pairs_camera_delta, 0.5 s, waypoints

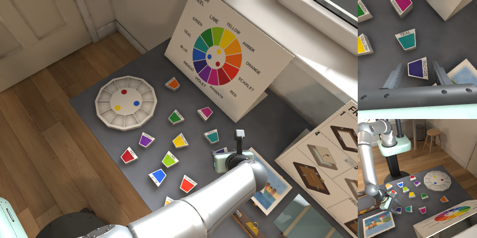R 150 115 758, -9 -10 99, 99 -10 8, 58. Camera 771, 3 -42 -91

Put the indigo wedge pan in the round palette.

position x=+0 y=+5 z=+13 rotation rx=+0.0 ry=+0.1 rz=+0.0
